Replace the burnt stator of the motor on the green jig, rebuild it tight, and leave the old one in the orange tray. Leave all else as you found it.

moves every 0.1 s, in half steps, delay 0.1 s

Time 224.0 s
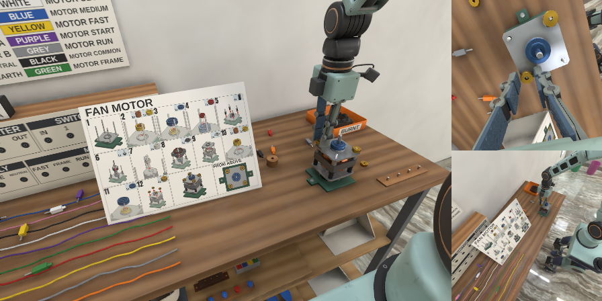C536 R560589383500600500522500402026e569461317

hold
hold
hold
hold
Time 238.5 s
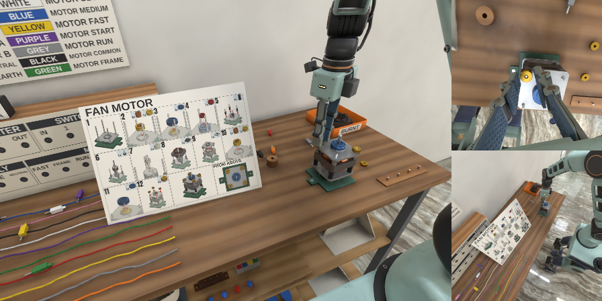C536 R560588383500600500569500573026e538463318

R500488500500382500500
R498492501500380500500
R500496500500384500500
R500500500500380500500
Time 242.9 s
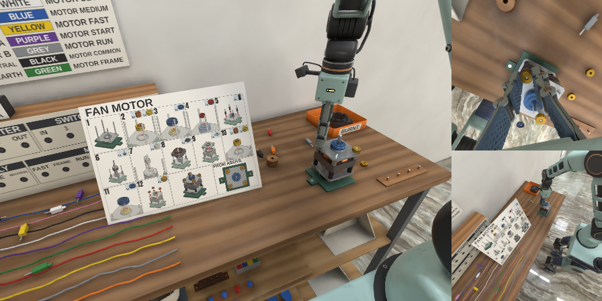C536 R560590383500600500555500584018e538464319

R500498500500570500500
R500498500500526500515
R500498500500506500507
hold
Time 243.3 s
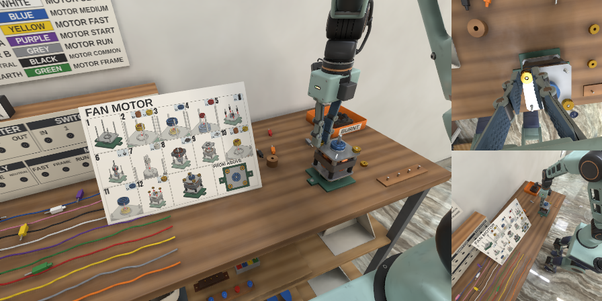C536 R560590383500600500590500544021e533465319

hold
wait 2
R500494500499450498500
R500486500499400498500
R503482501500380500500
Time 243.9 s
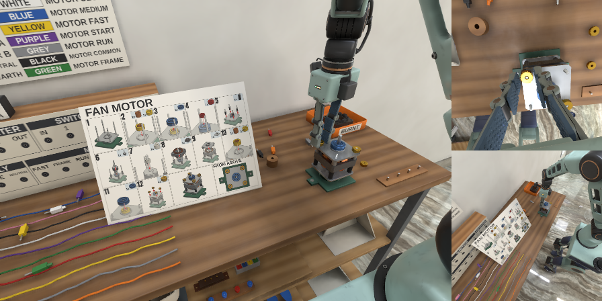C536 R560589383500600500583500556025e534465319

R502484499500382500500
R500488500500382500500
R498492501500380500500
R500496500500380500500
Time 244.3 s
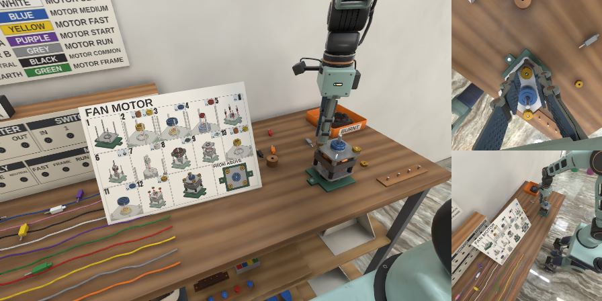C536 R560586383501600500508500600025e542461316

R500500500498380501500
R500502500498382501500
R501500502500382500500
R500498500500380500500
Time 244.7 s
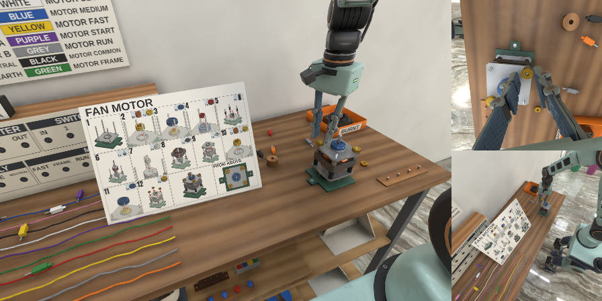C536 R560586383500600500427500569025e548460316

R500500500500380500500
R500502500500384500500
R500500500500382500500
R500500500500382500500
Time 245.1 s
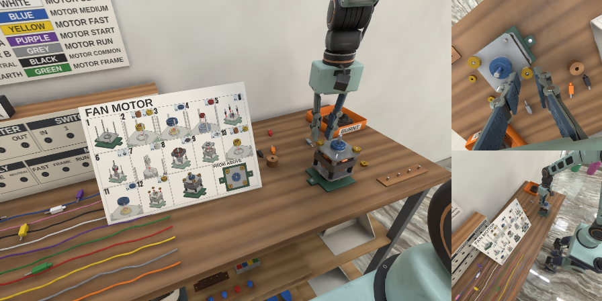C536 R560586383500600500401500485025e554460315

R500502500500378500500
R500508500500380500500
R500514500500382500500
R500520500499382498500
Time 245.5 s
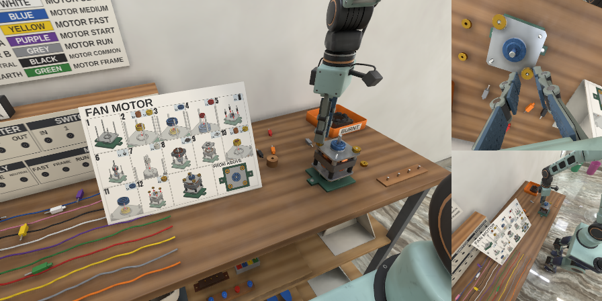C536 R560587383500600500461500408025e560460316

R500520500500392500500
R500512500500430500500
R502502499500474500484
R499500498
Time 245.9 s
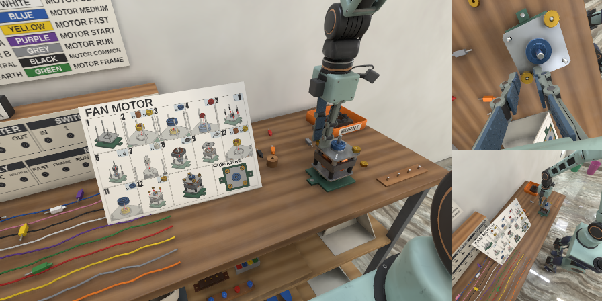C536 R561590383500600500522500402025e564461318

hold
R500500500
hold
hold
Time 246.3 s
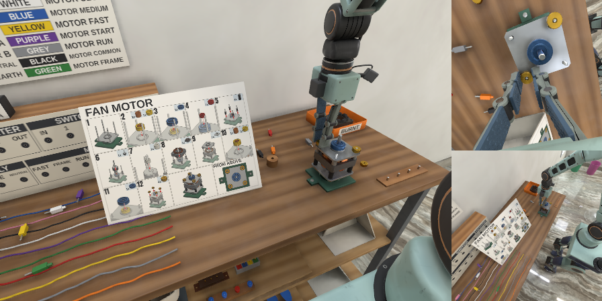C536 R560590383500600500525500403019e564461318

R500500500500510500500
R500500500500550500500
R500500500500594500500
R500500500500614500500
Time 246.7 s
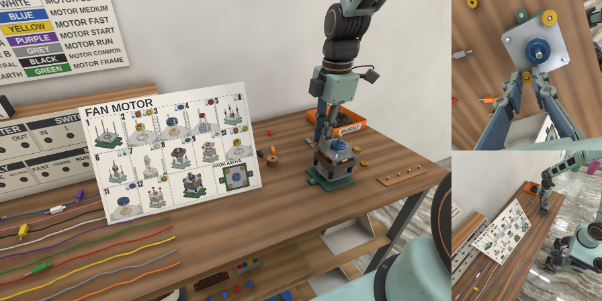C536 R560590383500600500508500400019e563461318

R500500500500620500500
R500500500500618500500
R500500500500618500500
R500500500500618500500
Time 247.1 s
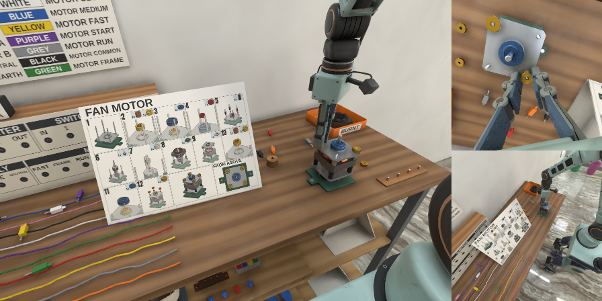C536 R560590383500600500428500430019e557461318

R500500500500618500500
R501500502500618500500
R501500502500620500500
R501500502500620500500
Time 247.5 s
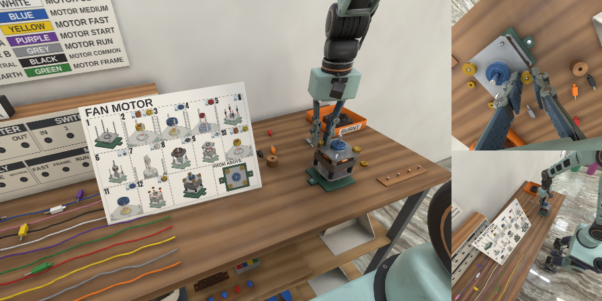C536 R560590383500600500401500512019e551461318

R501500502500622500500
R501500502500620500500
R501500502502620499500e462508501
R503500501502618499500
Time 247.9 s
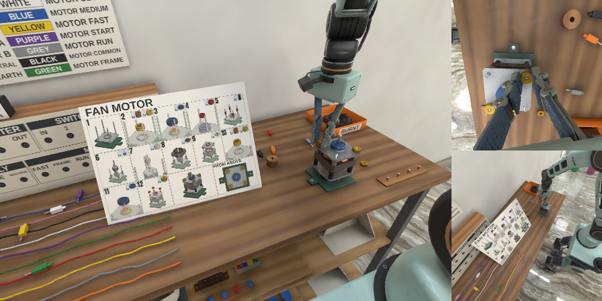C536 R560590383500600500448500586019e545462318

R503500501502618499500
R503500501500604500500
R500500500500584500500
R498500501500550500500
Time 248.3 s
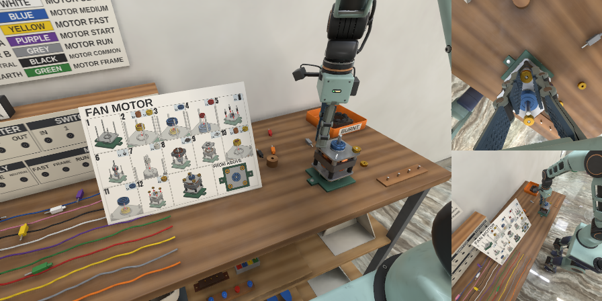C536 R561590383500600500530500595018e538464319

hold
hold
hold
R498500501500500500514
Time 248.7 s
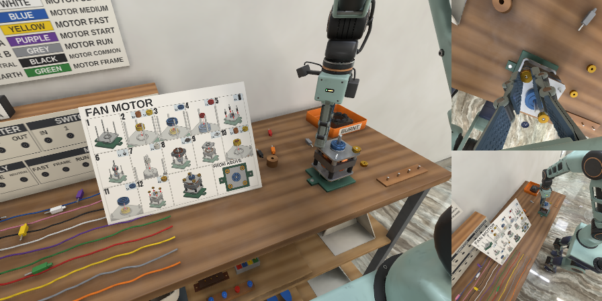C536 R561590383500600500550500587017e536464319

R498500501500500500510
hold
hold
R500500500
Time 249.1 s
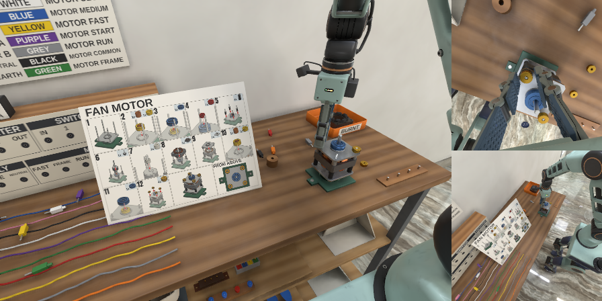C536 R560590383500600500550500586028e536464319

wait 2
R500478500
R502454499500494500506
R510434501500462500500
R527432504500426500500
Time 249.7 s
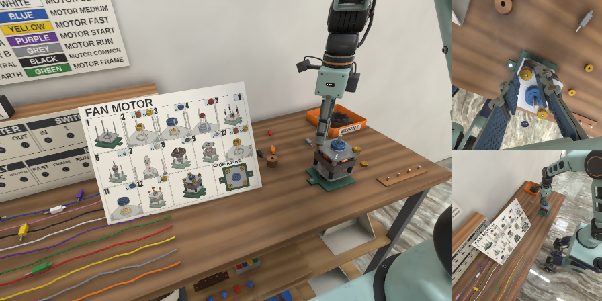C536 R560585383500600500549500587028e537463316

R557450510500408500500
R581482513499408498500
R597522515499408498500
R600552517500406500500
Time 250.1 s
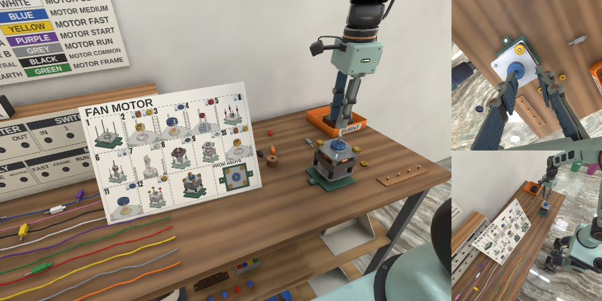C536 R572575385500600501489500599034e546459313

R597574515500406500500
R583584512500410500500
R564590510502408499500
R549590508502406499500
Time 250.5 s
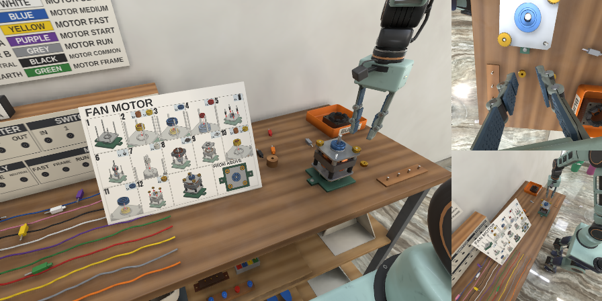C536 R592589388500600500428500569034e558467326

R532578505502406499500
R517562503502408499500
R506546501502408499500
R503530501502414499500
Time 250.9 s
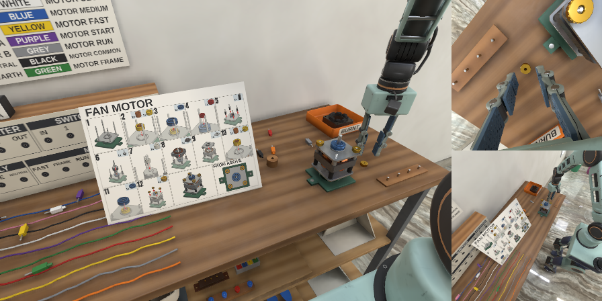C536 R600608389500600500400500497034e572475335

R500514500500448500500
R500504500500482500500
hold
hold
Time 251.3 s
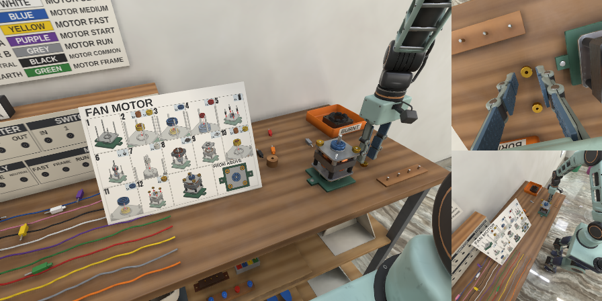C536 R600611389500600500406500465034e574476335

R501512497500502500495
R499524496
R501526497
R502518499500500500480
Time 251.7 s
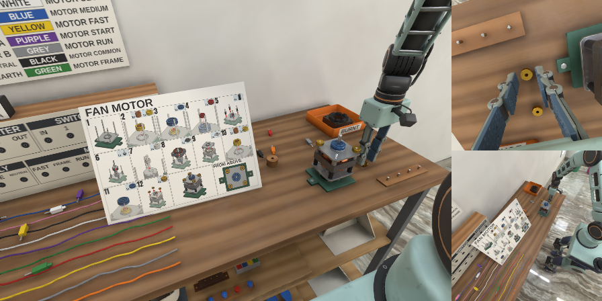C536 R600613389500600500406500466029e575477336

R500508500
R500504500
hold
hold
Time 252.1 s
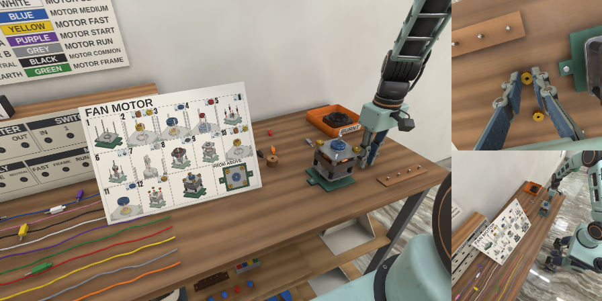C536 R600616388500600500406500466019e575479337

hold
hold
hold
R500476500500468500500
R496444498500434500500
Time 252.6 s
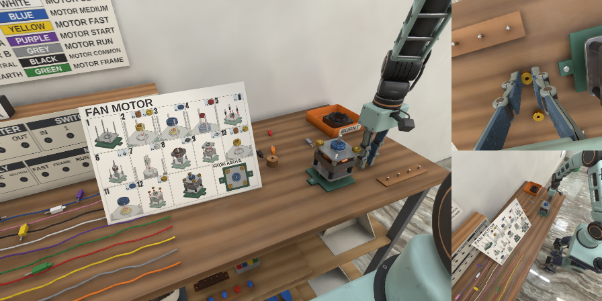C536 R600616388500600500406500466019e575479337

R484410491500410500500
R472390483500396500500
R455384472500390500500
R439390464498388501500
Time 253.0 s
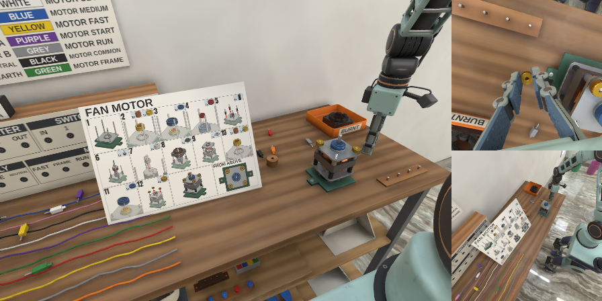C536 R597598387501600501444501417019e576468325

R421408454497388499500
R409426448497388499500
R404456444497388499500
R412490448497390502500
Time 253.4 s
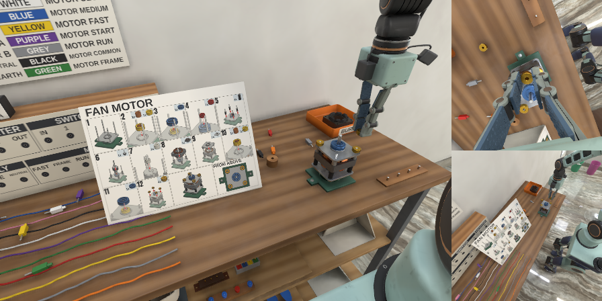C536 R581578377501600501526501403019e570456306

R433526461497388502500
R460548476498396501500
R481546489498426501500
R493532497499462503500
